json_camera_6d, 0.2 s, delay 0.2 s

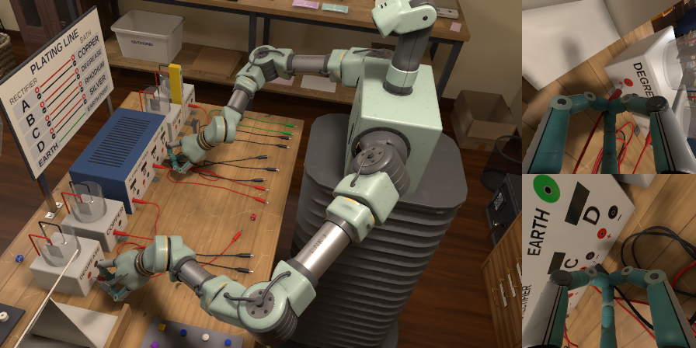R -285 -41 1385, -73 38 57, 65 64 42, 2, tips 0 -7 130, 8 3 133, -10 4 132. L -378 265 1060, -73 38 56, -65 -64 -42, 2, tips 0 7 130, 9 -4 132, -9 -4 132. Base. Camera 1829, 6 -72 -69
{"right": {"position": [-0.285, -0.041, 1.385], "rotation": [0.206, -0.672, 0.711, 0.649, 0.638, 0.415], "gripper": 0.002, "thumb": [0.000, -0.007, 0.130], "index": [0.008, 0.003, 0.133], "middle": [-0.010, 0.004, 0.132]}, "left": {"position": [-0.378, 0.265, 1.060], "rotation": [-0.198, 0.672, -0.713, -0.649, -0.635, -0.419], "gripper": 0.002, "thumb": [0.000, 0.007, 0.130], "index": [0.009, -0.004, 0.132], "middle": [-0.009, -0.004, 0.132]}, "base": [0.000, 0.000, 0.000]}

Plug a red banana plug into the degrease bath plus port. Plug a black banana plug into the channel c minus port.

{"right": {"position": [-0.286, -0.042, 1.385], "rotation": [0.206, -0.672, 0.712, 0.649, 0.638, 0.414], "gripper": 0.000, "thumb": [0.000, -0.004, 0.128], "index": [-0.002, -0.001, 0.125], "middle": [0.000, 0.000, 0.125]}, "left": {"position": [-0.379, 0.263, 1.062], "rotation": [-0.197, 0.673, -0.713, -0.649, -0.634, -0.420], "gripper": 0.000, "thumb": [0.000, 0.005, 0.128], "index": [0.001, -0.001, 0.126], "middle": [0.000, 0.000, 0.126]}, "base": [0.000, 0.000, 0.000]}
